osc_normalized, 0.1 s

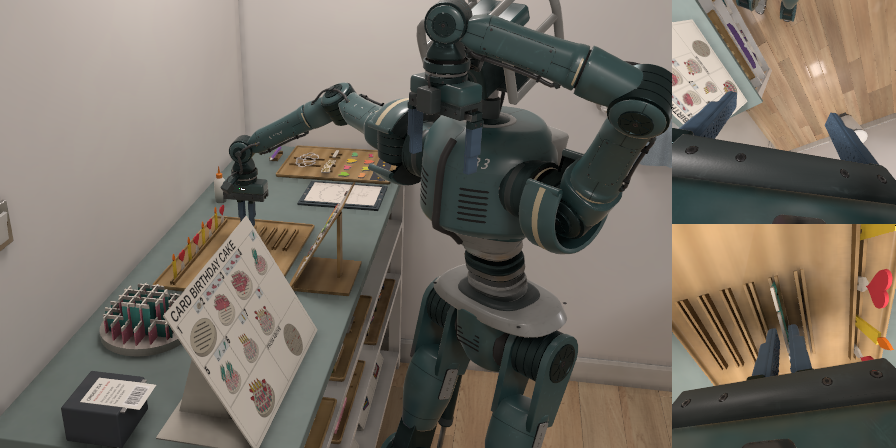R 124 -743 50, -1 0 -100, 63 -78 0, 13. L 314 161 540, 0 0 -100, 0 100 0, 110. Base. Camera 1218 1054 1001, -56 -72 -42, -79 62 -1

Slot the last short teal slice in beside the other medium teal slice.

[-0.001, 0.000, -0.024, 0.000, 0.000, 0.000, 0.77, 0.000, 0.000, 0.000, 0.000, 0.000, 0.000, -1.00, 0.000, 0.000, 0.000]
